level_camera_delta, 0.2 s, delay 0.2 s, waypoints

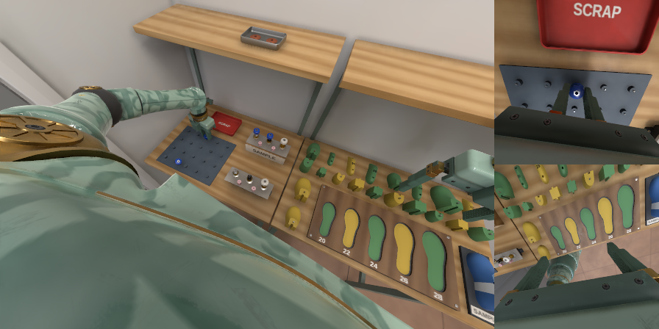R 402 339 113, 0 100 0, 84 0 -54, 110. L -193 603 518, 0 100 1, 81 1 -58, 26. Base. Head 32 59. Camera 631, 0 86 51, 100 0 0

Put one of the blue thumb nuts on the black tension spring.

R500500500 L515480482500491500490
